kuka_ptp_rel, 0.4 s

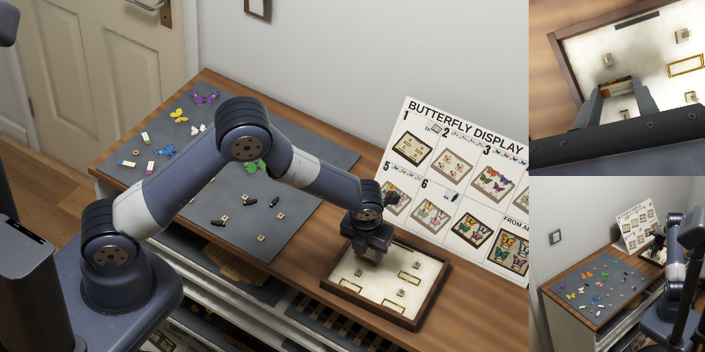R joints 48 51 75 10 43 -58, 458 -396 45, 22 -6 -97, 5 -100 7, 43. Torso joints 527. Base. Camera -619 -777 1443, 59 37 -72, 55 -83 3

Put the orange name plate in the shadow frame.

PTP_REL {A1 -0.17, A2 0.27, A3 0.56, A4 -0.48, A5 -0.44, A6 0.39}
GRIP(37.5)
